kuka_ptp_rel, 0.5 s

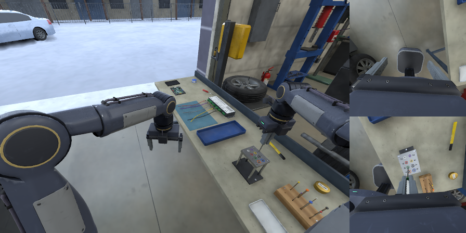R joints 0 20 -6 76 -18 83 -17, 484 -333 247, 0 0 -100, 23 -97 0, 7. L joints -25 25 3 91 -19 75 34, 438 80 216, 0 0 -100, 0 -100 0, 110. Torso joints 479. Base. Camera 59 7 686, 78 7 -62, 9 -100 0

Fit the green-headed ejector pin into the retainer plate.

R: PTP_REL {A1 0.45, A2 0.37, A3 -0.17, A4 1.88, A5 0.01, A6 -2.35, A7 0.13}
R: GRIP(0.3)
